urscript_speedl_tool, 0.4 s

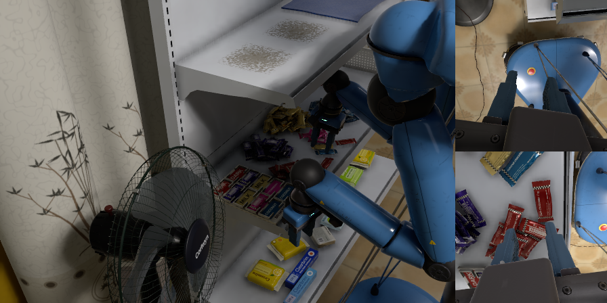R 251 874 1266, -12 99 5, 84 13 -52, 37. L 141 884 884, 0 99 17, 77 -11 63, 36. Base. Camera 1669, -3 57 82, 100 5 0

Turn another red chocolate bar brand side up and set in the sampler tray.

speedl(in_tool([0.066, 0.037, 0.094, -0.28, 0.01, -0.02]), a=5) # right
rq_move(155) # right
speedl(in_tool([0.000, 0.000, 0.000, 0.00, 0.00, 0.00]), a=5) # left
rq_move(157) # left
set_base([0.000, 0.000, 0.000])
